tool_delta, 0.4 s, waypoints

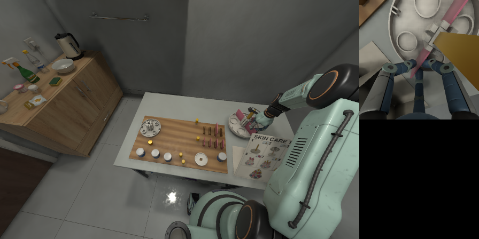R 489 687 397, -5 100 1, 94 5 33, 13, tips 0 -15 146, 13 7 146, -12 8 146. Base. Camera 1559, 0 83 56, 100 0 0

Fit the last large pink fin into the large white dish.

R501496480500500501501t500500500i501500500m499500500 B500500500
